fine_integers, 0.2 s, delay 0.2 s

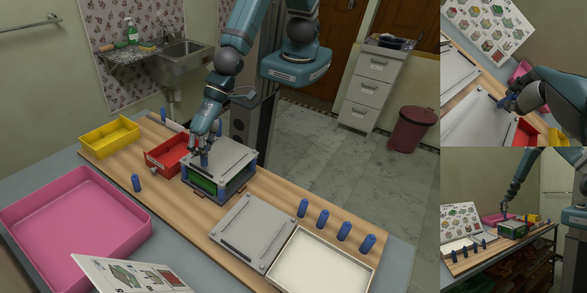R 84 -576 1027, 0 -1 -100, 2 -100 1, 11, tips 14 33 123, 25 55 125, 6 62 124. Base. Camera 458 -989 1486, -48 62 -63, 78 62 2
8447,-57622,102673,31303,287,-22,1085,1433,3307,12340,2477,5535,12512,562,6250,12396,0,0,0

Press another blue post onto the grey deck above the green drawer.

12448,-48127,103343,31365,1666,-3,0,1920,5987,11217,2034,3947,11789,533,5098,11897,1,1,0
